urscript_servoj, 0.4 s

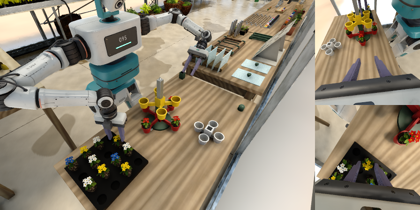R joints 99 67 -117 127 -98 74 -60, 344 -281 94, 0 0 -100, 87 50 0, 53. L joints 98 90 -110 101 -46 74 -91, 360 334 175, 0 -71 -71, -100 0 0, 54. Torso joints 323. Base. Camera 787 -501 749, -46 56 -69, 77 64 0
servoj([1.7325, 1.1728, -2.0381, 2.2210, -1.7169, 1.2843, -1.0407]) # right
rq_move(149) # right
servoj([1.7071, 1.5763, -1.9265, 1.7570, -0.8038, 1.2867, -1.5949]) # left
rq_move(147) # left
set_torso([0.323])
set_base([0.000, 0.000, 0.0000])

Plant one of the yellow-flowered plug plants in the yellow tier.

servoj([1.6354, 1.1389, -2.0699, 2.1795, -1.8136, 1.1986, -1.0146]) # right
